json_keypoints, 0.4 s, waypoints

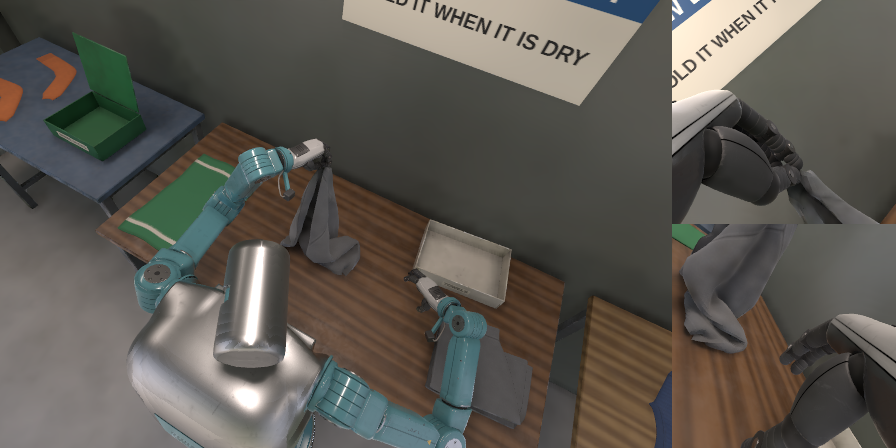R 471 -302 172, 21 26 -94, 60 72 34, 80, tips 15 0 125, 21 94 126, 4 94 125. L 547 74 446, 54 -20 -82, -77 29 -57, 0, tips 13 -44 122, 21 -53 124, 3 -53 124. Base. Camera -91 -226 1166, 54 20 -81, 47 -88 10
{"right": {"points": [445.5, -333.6, 284.8, 441.2, -337.8, 155.0, 501.2, -266.0, 188.9], "thumb": [15.1, -0.2, 124.5], "index": [21.1, 94.4, 125.6], "middle": [4.1, 94.3, 125.3]}, "left": {"points": [482.8, 98.2, 544.3, 539.4, 76.6, 440.2, 554.7, 70.7, 451.7], "thumb": [13.5, -44.5, 121.8], "index": [21.3, -53.1, 124.4], "middle": [3.4, -53.2, 123.9]}, "base": [0.0, 0.0, 0.000]}

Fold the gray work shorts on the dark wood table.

{"right": {"points": [445.0, -333.0, 285.1, 441.3, -338.1, 155.3, 501.4, -265.7, 189.2], "thumb": [15.3, -0.5, 124.5], "index": [21.1, 94.6, 125.6]}, "left": {"points": [460.3, 48.3, 536.7, 517.2, 27.7, 432.6, 532.6, 22.2, 444.1], "thumb": [20.0, -73.8, 104.3], "index": [19.5, -31.7, 113.0], "middle": [4.4, -43.8, 119.0]}, "base": [-0.3, 0.0, 0.000]}
